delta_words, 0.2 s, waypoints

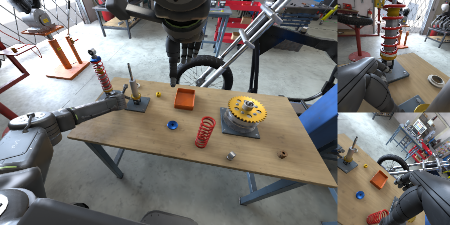R 19 168 280, 0 100 0, 20 0 98, 81, tips 13 -10 103, 18 89 104, 3 90 105, -11 90 102, -24 88 86. L -272 541 611, 27 67 69, 93 0 -36, 65, tips 7 14 101, 12 -89 104, 5 -36 62, -9 -34 56, -18 -34 49. Base. Camera 616, 0 75 66, 100 0 0

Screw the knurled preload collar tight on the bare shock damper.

R right 1 down 1 away 3 tipaway 0 L left 4 down 3 near 20 ccw 6 close 12t510488504i500501500m500499500r500500500l500500500
